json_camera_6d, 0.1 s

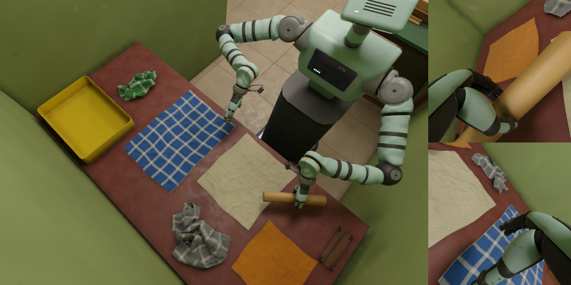R 89 -133 1159, -1 40 92, -58 75 -34, 81, tips 13 -10 103, 18 89 104, 3 90 105. L 340 234 1060, -1 40 92, 9 -91 40, 37, tips 13 -16 104, 17 -65 105, 3 -65 105. Base. Camera 1178, 1 -40 -91
{"right": {"position": [0.089, -0.133, 1.159], "rotation": [0.818, 0.530, -0.224, -0.576, 0.746, -0.335], "gripper": 0.081, "thumb": [0.013, -0.010, 0.103], "index": [0.018, 0.089, 0.104], "middle": [0.003, 0.090, 0.105]}, "left": {"position": [0.340, 0.234, 1.060], "rotation": [-0.996, -0.089, 0.026, 0.092, -0.912, 0.400], "gripper": 0.037, "thumb": [0.013, -0.016, 0.104], "index": [0.017, -0.065, 0.105], "middle": [0.003, -0.065, 0.105]}, "base": [0.000, 0.000, 0.000]}

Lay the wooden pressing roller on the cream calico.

{"right": {"position": [0.089, -0.133, 1.159], "rotation": [0.818, 0.530, -0.224, -0.576, 0.746, -0.336], "gripper": 0.081, "thumb": [0.013, -0.010, 0.103], "index": [0.018, 0.089, 0.104], "middle": [0.003, 0.090, 0.105]}, "left": {"position": [0.319, 0.212, 1.071], "rotation": [-0.979, -0.191, 0.072, 0.204, -0.896, 0.394], "gripper": 0.022, "thumb": [0.015, -0.043, 0.096], "index": [0.017, -0.048, 0.101], "middle": [0.004, -0.054, 0.102]}, "base": [0.000, 0.000, 0.000]}
